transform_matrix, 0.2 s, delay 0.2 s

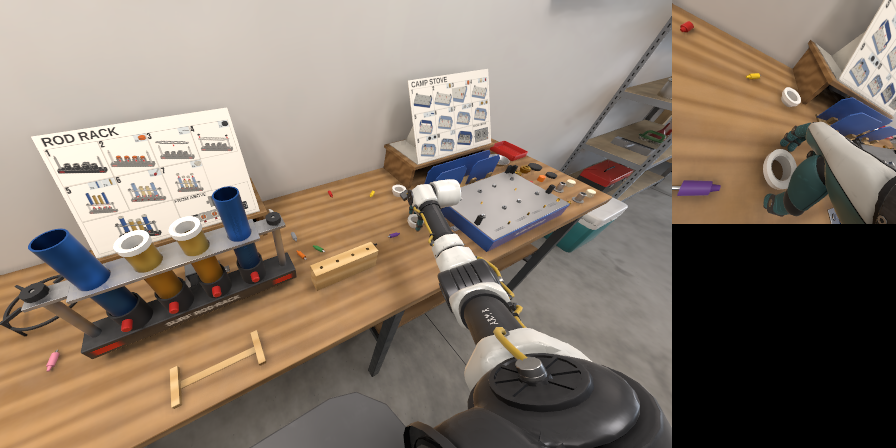R 537 -620 28, 0 1 -100, 86 -51 0, 72, tips 15 3 124, 24 90 126, 6 91 125, -10 41 66, -21 39 59. Base. Head -28 42. Camera 84 -45 649, 63 -35 -70, -47 -88 1
matrix: 0.508 0.861 0.000 0.537 0.861 -0.508 0.005 -0.620 0.005 -0.002 -1.000 0.028; gripper: 0.072; thumb: 0.015 0.003 0.124; index: 0.024 0.090 0.126; middle: 0.006 0.091 0.125; ring: -0.010 0.041 0.066; little: -0.021 0.039 0.059
base: 0.000 0.000 0.000
head: -0.487 0.733

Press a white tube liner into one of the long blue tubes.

matrix: 0.508 0.861 0.000 0.537 0.861 -0.508 0.005 -0.620 0.004 -0.003 -1.000 0.028; gripper: 0.055; thumb: 0.015 0.014 0.124; index: 0.024 0.083 0.126; middle: 0.006 0.082 0.125; ring: -0.010 0.041 0.065; little: -0.021 0.039 0.060
